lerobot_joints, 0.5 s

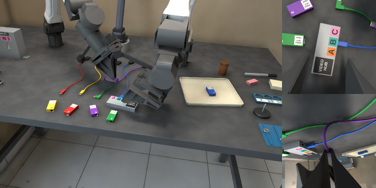R joints 49 23 100 18 68 -22, 338 93 51, 10 68 -72, -98 18 3, 8. L joints 2 26 98 58 63 88, 420 175 48, -4 -45 -89, -100 7 1, 62. Camera 983 344 445, -81 -18 -56, -25 97 4
{"right_j1.pos": 49.0, "right_j2.pos": 23.1, "right_j3.pos": 100.4, "right_j4.pos": 17.6, "right_j5.pos": 68.3, "right_j6.pos": -22.2, "right_grip.pos": 10, "left_j1.pos": 1.5, "left_j2.pos": 26.0, "left_j3.pos": 98.2, "left_j4.pos": 57.7, "left_j5.pos": 63.3, "left_j6.pos": 87.5, "left_grip.pos": 83}

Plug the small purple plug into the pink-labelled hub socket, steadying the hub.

{"right_j1.pos": 49.0, "right_j2.pos": 23.1, "right_j3.pos": 100.4, "right_j4.pos": 17.6, "right_j5.pos": 68.3, "right_j6.pos": -22.2, "right_grip.pos": 0, "left_j1.pos": 1.5, "left_j2.pos": 29.3, "left_j3.pos": 101.3, "left_j4.pos": 50.5, "left_j5.pos": 63.0, "left_j6.pos": 87.9, "left_grip.pos": 83}
